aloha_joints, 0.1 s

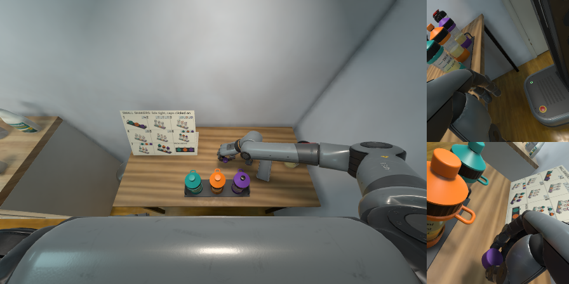R joints 44 50 -85 100 69 -25 -23, 456 -66 933, 2 0 -100, 18 98 0, 18, tips 16 27 123, 25 65 125, 6 59 123, -14 43 56. L joints -22 81 -62 96 -7 24 14, 132 362 865, -1 0 -100, -25 97 0, 80, tips 17 2 124, 28 -95 125, 6 -95 125, -17 -96 121. Torso joints 910. Base. Head 0 58. Camera 119 1 1650, 53 0 -85, 0 -100 0
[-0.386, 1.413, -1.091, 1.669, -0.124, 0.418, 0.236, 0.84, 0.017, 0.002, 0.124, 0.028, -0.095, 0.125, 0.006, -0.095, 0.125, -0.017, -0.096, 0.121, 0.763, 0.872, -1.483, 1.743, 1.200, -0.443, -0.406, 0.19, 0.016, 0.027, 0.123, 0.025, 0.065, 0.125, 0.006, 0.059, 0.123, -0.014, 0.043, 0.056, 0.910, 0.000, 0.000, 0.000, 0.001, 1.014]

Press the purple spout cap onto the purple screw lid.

[-0.388, 1.413, -1.089, 1.670, -0.123, 0.417, 0.235, 0.84, 0.016, 0.002, 0.124, 0.028, -0.095, 0.125, 0.006, -0.095, 0.125, -0.017, -0.096, 0.121, 0.803, 1.031, -1.502, 1.939, 1.334, -0.488, -0.567, 0.04, 0.022, 0.061, 0.109, 0.023, 0.043, 0.116, 0.006, 0.046, 0.117, -0.013, 0.042, 0.056, 0.910, 0.000, 0.000, 0.000, 0.000, 1.013]
